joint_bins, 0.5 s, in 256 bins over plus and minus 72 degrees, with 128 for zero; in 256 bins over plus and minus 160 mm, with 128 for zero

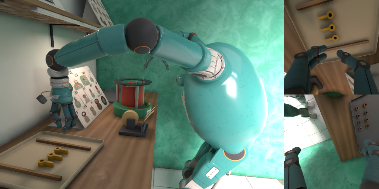R joints 135 93 -98 118 115 -90 54, 400 -294 257, -1 0 -100, 100 -7 -1, 126, tips 0 -86 139, 12 85 140, -12 84 140. L joints 111 90 -109 77 -68 72 -5, 505 518 108, 0 -1 -100, 99 -15 0, 24, tips 0 21 145, 12 -20 146, -12 -20 146. Torso joints 435. Base. Camera 32 993 386, 33 -91 -24, -94 -35 4

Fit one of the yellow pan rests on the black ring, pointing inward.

128 128 128 128 128 128 128 255 128 128 128 128 128 128 128 128 128 113 120 128 102 139 122 133 49 128 128 128 128 128 128 128 128 128 128 128 128 128
